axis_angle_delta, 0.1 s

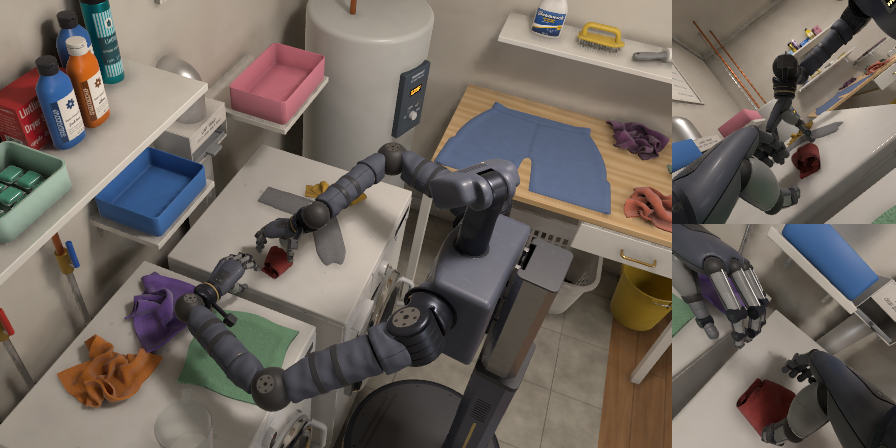R 570 24 908, 5 1 -100, 99 14 5, 79, tips 15 0 125, 21 93 125, 4 94 125, -13 94 121, -28 94 108. L 573 147 924, -2 -67 -75, 2 75 -67, 41, tips 15 -19 124, 21 -75 126, 4 -75 126, -13 -75 122, -28 -78 110. Base. Camera -112 989 2224, 32 -63 -71, -86 -51 6

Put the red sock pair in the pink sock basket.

right position: -0.6 0.2 -1.2; rotation: 0.44 -0.90 -0.05 0.5; gripper: 8.8; thumb: 0.0 -0.5 0.0; index: 0.0 0.5 0.0; middle: 0.0 0.5 0.0; ring: 0.0 0.5 0.0; little: 0.0 0.6 -0.3
left position: 0.0 0.0 0.0; gripper: 4.1; thumb: 0.0 0.1 0.0; index: 0.0 0.0 0.0; middle: 0.0 0.0 0.0; little: 0.0 0.1 0.0
base: 0.0 0.0 0.0
